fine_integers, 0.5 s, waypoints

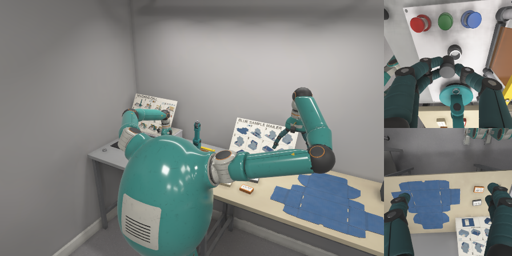R 306 -426 447, -1 1 -100, 0 100 1, 126, tips 0 -75 146, 12 74 147, -12 74 147. L 555 395 123, -2 -12 -99, 99 -12 -1, 16, tips 0 18 145, 12 -16 146, -12 -15 146. Base. Camera -802 -553 985, 80 45 -40, 49 -87 1
30645,-42606,44670,38,-31332,-124,12610,0,-7490,14558,1152,7366,14673,-1152,7366,14673,55468,39529,12282,22913,20375,-1450,1643,0,1785,14491,1152,-1595,14613,-1151,-1543,14648,0,0,0

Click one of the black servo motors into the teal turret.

30634,-42553,44685,36,-31332,-124,12610,0,-7487,14560,1151,7360,14675,-1152,7360,14675,55467,39561,12285,22912,20374,-1447,148,0,466,13985,1152,-625,14243,-1151,-274,14238,-868,-7514,-2
